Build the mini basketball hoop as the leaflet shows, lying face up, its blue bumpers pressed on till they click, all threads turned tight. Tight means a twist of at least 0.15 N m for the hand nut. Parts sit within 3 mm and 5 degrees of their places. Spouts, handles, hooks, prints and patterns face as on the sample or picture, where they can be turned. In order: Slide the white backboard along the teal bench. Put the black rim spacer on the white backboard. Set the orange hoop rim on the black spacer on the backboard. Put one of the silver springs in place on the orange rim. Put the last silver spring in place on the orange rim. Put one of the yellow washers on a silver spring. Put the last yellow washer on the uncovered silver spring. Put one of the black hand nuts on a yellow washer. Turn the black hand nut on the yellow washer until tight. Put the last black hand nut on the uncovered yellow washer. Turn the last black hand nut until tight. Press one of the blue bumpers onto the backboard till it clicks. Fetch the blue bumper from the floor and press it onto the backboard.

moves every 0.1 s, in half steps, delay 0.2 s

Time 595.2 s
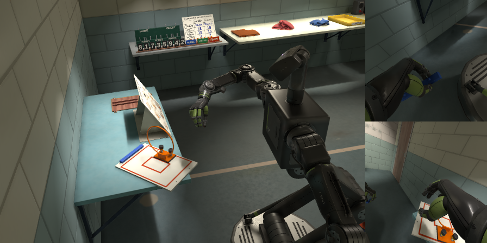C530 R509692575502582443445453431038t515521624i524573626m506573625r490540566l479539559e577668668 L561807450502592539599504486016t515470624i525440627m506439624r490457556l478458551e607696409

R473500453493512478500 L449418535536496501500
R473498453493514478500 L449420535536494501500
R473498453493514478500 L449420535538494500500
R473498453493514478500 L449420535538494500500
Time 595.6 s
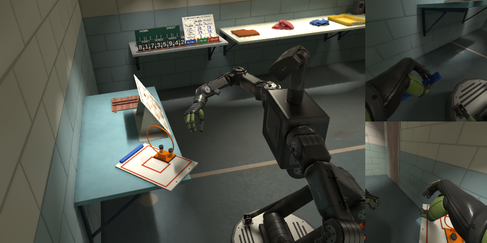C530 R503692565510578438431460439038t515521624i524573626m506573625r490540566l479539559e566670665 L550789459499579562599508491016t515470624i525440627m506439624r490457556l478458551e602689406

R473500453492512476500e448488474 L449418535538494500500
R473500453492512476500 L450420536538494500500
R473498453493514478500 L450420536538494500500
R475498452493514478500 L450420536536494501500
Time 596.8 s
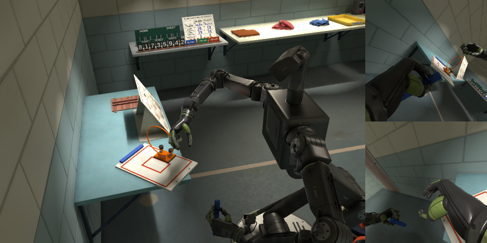C530 R486692533525559423406495466038t515520624i524573626m506573625r490540566l479539559e536662644 L516736484488508599599507511016t515470624i525440627m506439624r490457556l478458551e594690406

R481498467495508484500e477484467 L452420540533494500500e474528514
R491500482496506490500e487498482 L453422542533494500500
L450416541532494501500
L451422543531494500500
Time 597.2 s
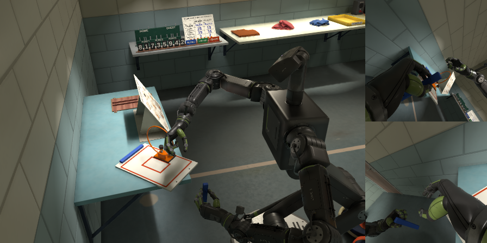C530 R482692525527553419404504471038t515520624i524573626m506573625r490540566l479539559e532660638 L506720491484486598599504516016t515470624i525440627m506439624r490457556l478458551e590695408

L453418542532494501500
L455422540529496501500
L458428538526496500500
L465440531519496500500
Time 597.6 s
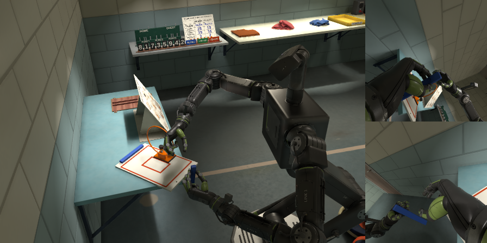C530 R482692525526553419404504472038t515520624i524573626m506573625r490540566l479539559e531659637 L495702500481463591598500521016t515470624i525440627m506439624r490457556l478458551e583703414

L476458522514498500500
L488476510
hold
L503498501500498500500
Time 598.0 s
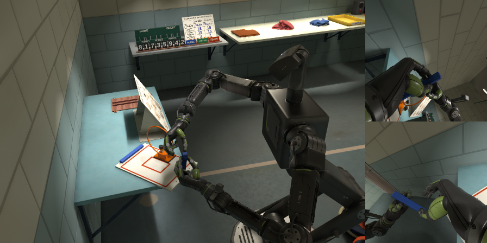C530 R482692525526553419404504472038t515520624i524573626m506573625r490540566l479539559e531659637 L487691506479451585597497522016t515470624i525440627m506439624r490457556l478458551e577711422

hold
L503498501
hold
hold
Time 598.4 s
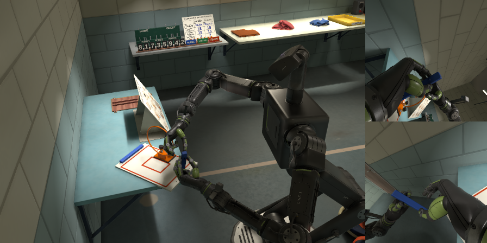C530 R482692525526553419404504472038t515520624i524573626m506573625r490540566l479539559e531659637 L487691506479451585597497523016t515470624i525440627m506439624r490457556l478458551e576712422

R506498501 L503496501
L503494501
R504496502
hold
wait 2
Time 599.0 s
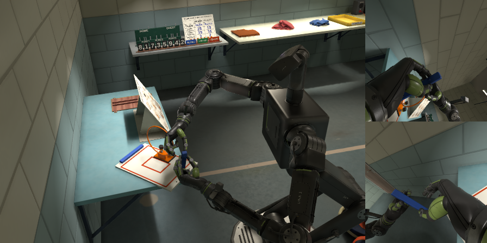C530 R482692526526553419404504472038t515520624i524573626m506573625r490540566l479539559e531659637 L487690506479451585597497523016t515470624i525440627m506439624r490457556l478458551e577712422

R507504489496502500500
R514510477491504501500
R516512473491502501500
R514510477491500501500e491506486
R512510481e494514490 Le496500498
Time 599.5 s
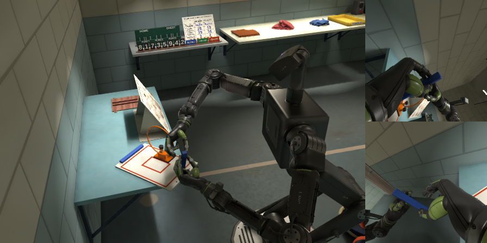C530 R483693523524550417404503474038t515520624i524573626m506573625r490540566l479539559e531659636 L487690506479451585597497523016t515470624i525440627m506439624r490457556l478458551e577712422

R510508482e493522493
R508506483e493524493
R506508487e494520490
R505504492e496510493
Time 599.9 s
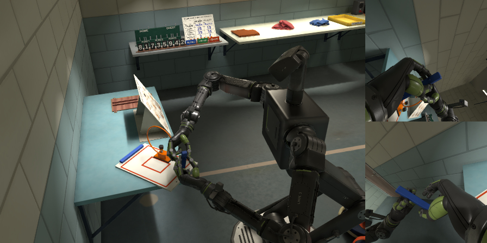C530 R486696518524547415404502474038t515520624i524573626m506573625r490540566l479539559e529663633 L487690506479451585597497523016t515470624i525440627m506439624r490457556l478458551e576711422

hold
hold
hold
R499498498t500504500i500496500m500496500
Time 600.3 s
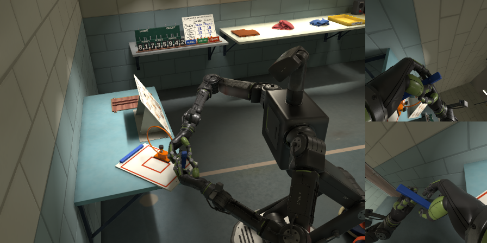C530 R486696516524547415403502474038t515520624i524573626m506573625r490540566l479539559e528664633 L487690506479451585597497523016t515470624i525440627m506439624r490457556l478458551e576712422

R498498497t500506500i500497500m500498500r500500499
Rt500504500i500495500m500496500r499500500
Rt500504500i500494500m500495500
Rt500503500
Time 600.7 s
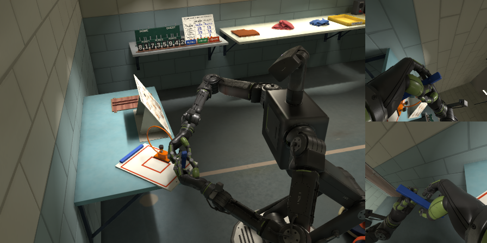C530 R486697516524547415404502474032t515523624i524571626m506571625r490540566l479539559e528664632 L487690506479451585597497523016t515470624i525440627m506439624r490457556l478458551e576712422

Ri500494500m500495500
Rt500503500i500494500m500495500r501500500
Rt500503500i500494500m500495500
Rt500504500m500495500
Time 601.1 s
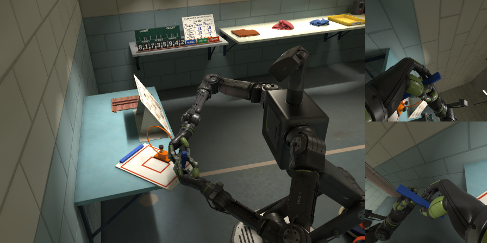C530 R485697516524547415403502474022t515528624i524564626m506565625r489540566l479539559e528664632 L487690506479451585597497523016t515470624i525440627m506439624r490457556l478458551e576712422

Rt500499500i500499499m500495500
Rt500507498i499495498m500498498
Rt501517495i498490497m500494497r500500497l500501498
Rt502526491i498487496m499491495l501500497
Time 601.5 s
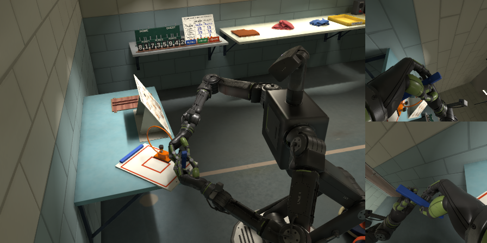C530 R485697516524547415403502474019t515527625i524561626m506560626r491540566l479539559e528664632 L487690506479451585597497523016t515470624i525440627m506439624r490457556l478458551e576712422

Rt503526491i498486495m499490495
Ri497485495m499489495r500500497l501500497
hold
Rr499500497l500500498
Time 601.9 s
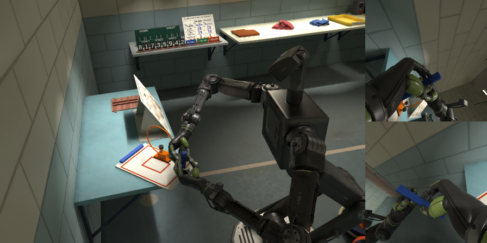C530 R485697516524547415403502474016t515530624i524560626m506560625r491540562l480539556e528664632 L487690506478451585597497523016t515470624i525440627m506439624r490457556l478458551e576712422

Rr499500497l500500498
hold
Rr500501497l500501498
hold
hold
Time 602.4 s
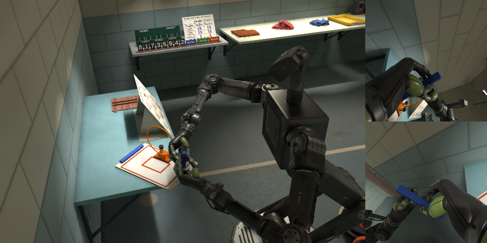C530 R485697516524547415403502474016t515530624i523560626m506560625r490541558l479540552e528664632 L487690506478451585597497523016t515470624i525440627m506439624r490457556l478458551e576712422

Rr500501499l500501499 Lt502489497i499506498m500503499
Lt501500500i500501500m500501500
Lt500502500i500498500m500498500
Rt502525491r500501499l500501499 Lt500504500i499496500m500496500
Lt500509500i500485499m500489500r500501502l500501501
Lt501511500i499485498m500489501r500503503l501503503
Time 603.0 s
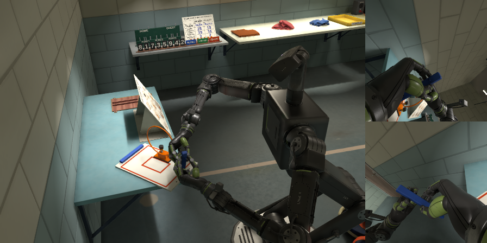C530 R485697516524547415403502474016t515530624i523560626m506560625r490542557l478541551e528664632 L487690506479451585597497523021t514473624i525438627m507437624r490457556l478458551e576712422

Lt501506500i499491498m500493501r500502506l501502505
Lt500501500i499499499r500501504
Lt500498500r500500503l500500502
Lr500500502l500500502
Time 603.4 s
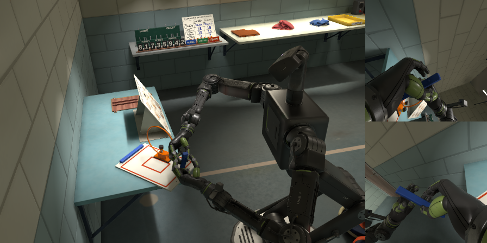C530 R485697516524547415403502474016t514530624i523560626m506560625r490542556l478542551e528664632 L487690506479451585597497523041t515482624i524425625m507427625r490460560l479461555e576712422

Lm500499500r500500502
Lr500500502
L505504492r500500502l501500502
L508514476r500500502
L512526459r500500502
L515532453497500502500l500500501
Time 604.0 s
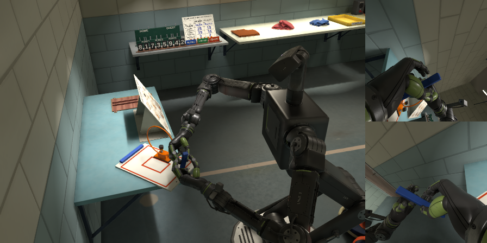C530 R485697516524547415403502474016t514530624i523560626m506560625r490542556l478542551e528664632 L488691504479451585597497523039t515480624i524426625m507426625r490459564l479461558e577711420

R502504506504504500500t504525491r499501500 L515540460490498506500
R502512515513510499500 L513552475481496514500
R503518527521514496500 L511560491474496519500
R503520531526518496500 L509558499471496521500
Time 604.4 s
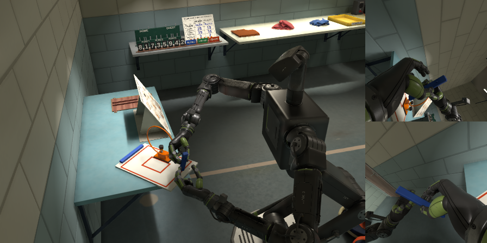C530 R485698517522549416403503476016t514530624i523560626m506560625r490542556l478542551e528665633 L491700495479455587597502524039t515480624i524426625m507426625r490459566l479461559e581706416

R501522532530520495500 L508554502469496522500
R501524532530520495500 L508556505469494522500
R501524532530520495500 L508556505469494522500
R501524532531520497500e492476484 L510556505469494522500
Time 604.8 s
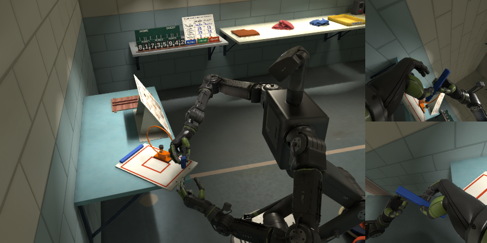C530 R485703523513565425401509491016t514530624i523560626m506560625r490543556l478542551e529664634 L492713495482472594594522524039t515480624i524426625m507426625r490459566l479461559e580708418

R500524531531520497500e490470480 L509554504468494520500
R500524531530522495500 L510554505470496519500
R500524531530522495500 L510556505471496521500
R500524531533520496500 L510556505469494522500
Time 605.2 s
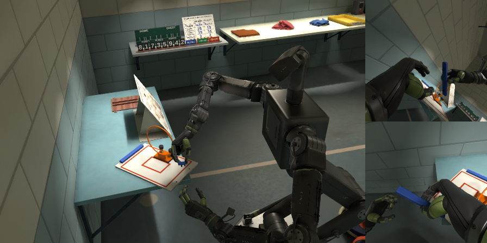C530 R484710531505580440401513509016t514530624i523560626m506560625r490543556l478542551e527658631 L494726496481492598588542521039t515480624i524426625m507426625r490459566l479461559e580710420

R499524529533520496500 L509552506471494521500
R501524528530520495500 L508542505477496517500
R500526531530520495500 L507528503483498511500
R499526532530520495500 L504512502
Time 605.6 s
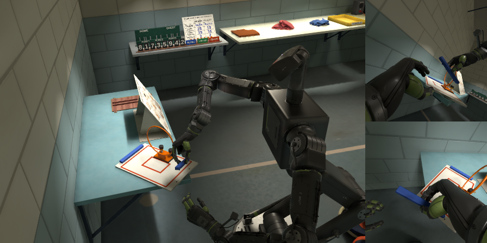C530 R484715537500590457404512525016t514530624i523560626m506560625r490543556l478542551e525656625 L496738497478508597581557514039t515480624i524426625m507426625r490459566l479461559e580713422

R499526532530520495500e486488455
R499526532531522497500
R499528529531520497500
R499534529528518496500t505525491m500490496
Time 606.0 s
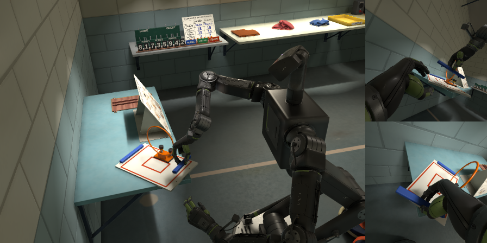C530 R483722545498598481410507544016t514530624i523560626m506560625r490543556l478542551e521653615 L496742497476515596578562510039t515480624i524426625m507426625r490459566l479461559e580714422

R499540524519514497500
R500544514511508498500
R503544508504504500500
R502542503e495522484
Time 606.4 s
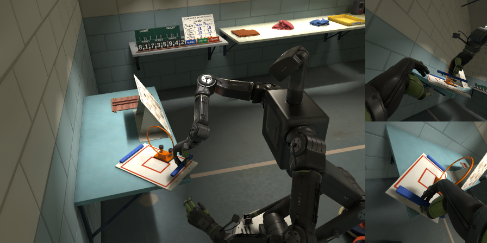C530 R483729551499600498416501555016t515530624i523560626m506560625r490543556l478542551e519655609 L496742497476514596578562510039t515480624i524426625m507426625r490459566l479461559e580714422

R501530502
R502512499500500500500
hold
hold
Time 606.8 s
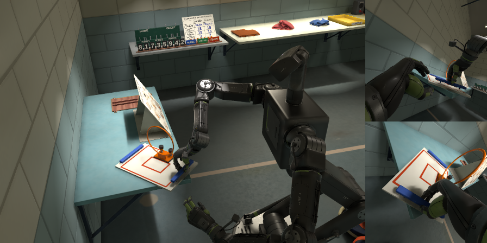C530 R483738551500600500417500556016t515530624i523560626m506560625r490543556l478542551e518660606 L496742497476514596578562510039t515480624i524426625m507426625r490459566l479461559e580714422

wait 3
R500496504
L500498504
hold
L501496502
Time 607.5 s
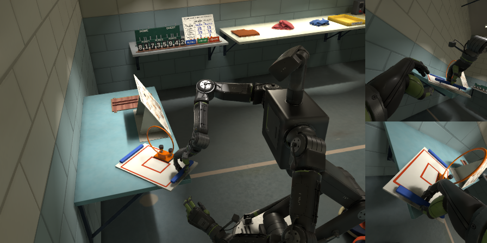C530 R483738551500600500417500556016t515530624i523560626m506560625r490543556l478542551e518660606 L496742497476514596578562510039t515480624i524426625m507426625r490459566l479461559e580714422

hold
hold
R503504501499500503500
R503510498500500504500
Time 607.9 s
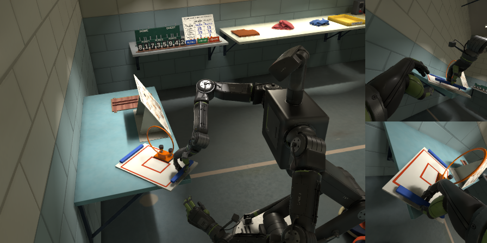C530 R483738552500600500417500556016t515530624i523560626m506560625r490543556l478542551e518660606 L496742497476514596578562510039t515480624i524426625m507426625r490459566l479461559e580714422

R503508498
hold
hold
R504502502498500501500
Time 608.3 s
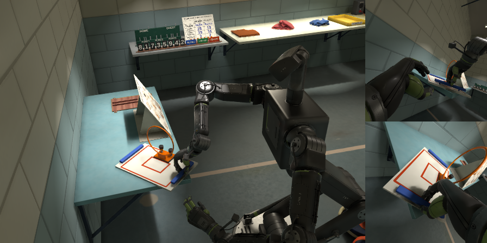C530 R483740551498600501417498556016t515530624i523560626m506560625r490543556l478542551e518662606 L496742497476514596578562510039t515480624i524426625m507426625r490459566l479461559e580714422

R504506502499500503500
R501508502
R501506502
hold
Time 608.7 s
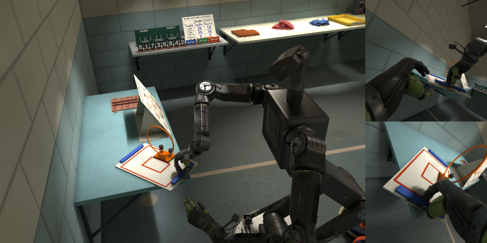C530 R483741551497600501417497556016t515530624i523560626m506560625r490543556l478542551e518662605 L496742497476514596578562510039t515480624i524426625m507426625r490459566l479461559e580714422

hold
R501498502
hold
Rt504530488i498483493m499488494
R501504502t505538482i497479490m499483492
R501512502t505539481i496478490m499483491
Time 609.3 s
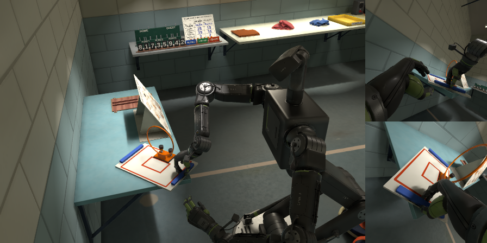C530 R483742551497600501417497556015t515530624i524560626m506560625r490543556l478542551e518663605 L496742497476514596578562510039t515480624i524426625m507426625r490459566l479461559e580714422

R501516502t505541480i494478490m499482491
R503522501
R503528501i495477490m497482491
R503534501
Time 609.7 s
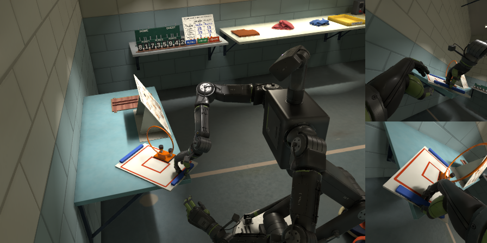C530 R483743551496600500418496557014t516530624i524560626m510560625r490543556l478542551e518664605 L497742497476514596578562510039t515480624i524426625m507426625r490459566l479461559e580714422

R504534502
R506530506
R506520506
R506508506e500496496
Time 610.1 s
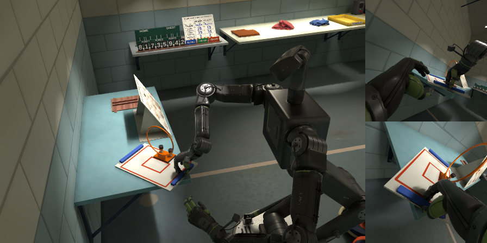C530 R483743551495600500417496556014t514530624i522560626m505560624r490543556l478542551e518665605 L497742497476514596578562510039t515480624i524426625m507426625r490459566l479461559e580714422

R506494506
R506486506
R504484502m500481490
hold
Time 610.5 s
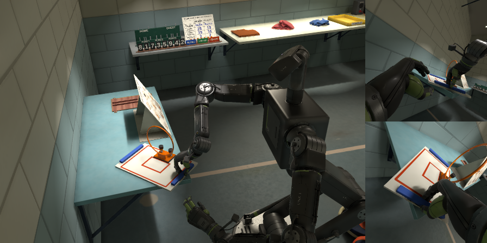C530 R483743551497600500417497556015t514530624i522560626m505560625r490543556l478542551e518663605 L496742497476514596578561510039t515480624i524426625m507426625r490459566l479461559e580714422

hold
hold
R501496502
R501500502t505532487i499482493m501485493
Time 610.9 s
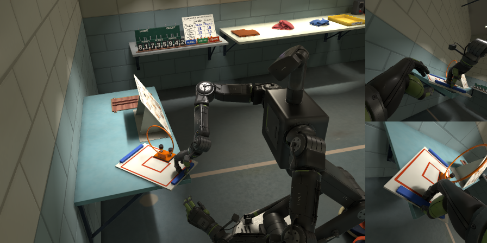C530 R483742551497600501417497556015t513530624i522560626m505560625r490543556l478542551e518663605 L496742497476514596578562510039t515480624i524426625m507426625r490459566l479461559e580714422

Rt501511497i500494498m500495498
Rt500499500i499501500m499501500
Rt499497500i498503500m499503500
Rt500496500i499505500m499505500
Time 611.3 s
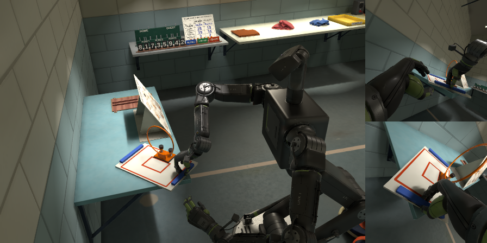C530 R483743551497600501417497556017t514528624i522561626m505561625r490543556l478542551e518663605 L496742497476514596578562510039t515480624i524426625m507426625r490459566l479461559e580714422

Rt501492499i501512499m501512499r500499502l500498504
Rt501494500i502510500m501509500r500498506l500499503
Rt501497500i502506500r500499504l501498506
hold
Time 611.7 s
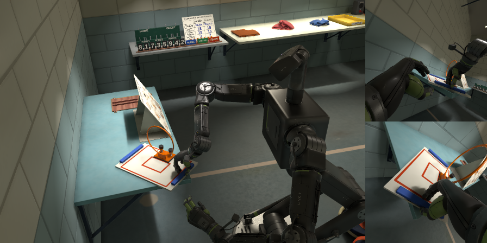C530 R483742551497600501417497556031t514523624i522568626m505569625r490542557l478541552e518663605 L496742497476514596578562510039t515480624i524426625m507426625r490459566l479461559e580714422

R503494501t501501500m501500500r501498503l500500503
R503486501r501498504l500500502
R501466502
R504446502r500500502l501499502
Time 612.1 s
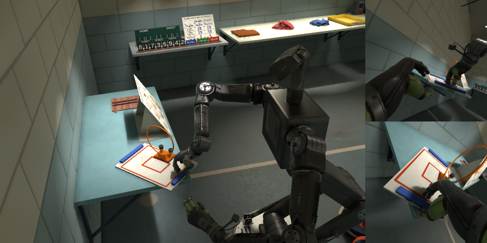C530 R483741551497600501417497556036t515522624i523572626m506572625r490540562l478540557e518663605 L496742497476514596578562510039t515480624i524426625m507426625r490459566l479461559e580714422

R517434508r499501502e508456516
R535432514
R555434520
R570438525
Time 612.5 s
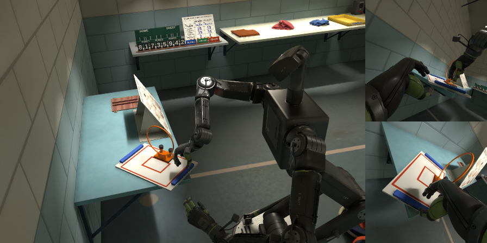C530 R486730552497600501417497556035t515522624i523572626m506572625r490540566l479539559e519656608 L496742497476514596578561510039t515480624i524426625m507426625r490459566l479461559e580714422

R564452523
R548466517
R527482509e505484508
R509494504
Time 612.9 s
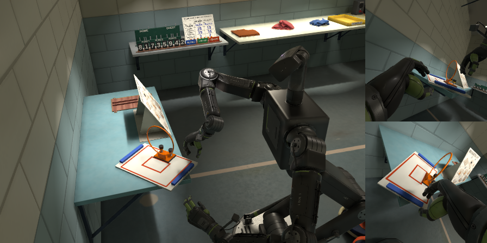C530 R499718557496600500417497556035t515522624i523572626m506572625r490540566l479539559e522648615 L496742497476514596578562510039t515480624i524426625m507426625r490459566l479461559e580714422

hold
hold
hold
hold
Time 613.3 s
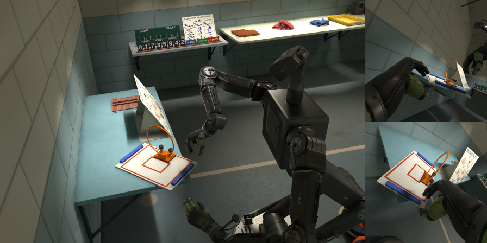C530 R500717557497600501417497556035t515522624i523572626m506572625r490540566l479539559e522647615 L496742497476514596578562510039t515480624i524426625m507426625r490459566l479461559e580714422

hold
hold
hold
hold
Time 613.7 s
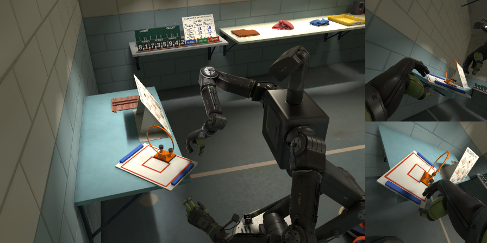C530 R500717557497600501417497556035t515522624i523572626m506572625r490540566l479539559e522647615 L496742497476514596578562510039t515480624i524426625m507426625r490459566l479461559e580714422

hold
hold
hold
hold
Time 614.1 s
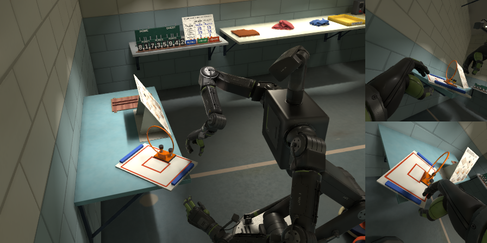C530 R500717557497600501417497556035t515522624i523572626m506572625r490540566l479539559e522647615 L496742497476514596578561510039t515480624i524426625m507426625r490459566l479461559e580714422

done
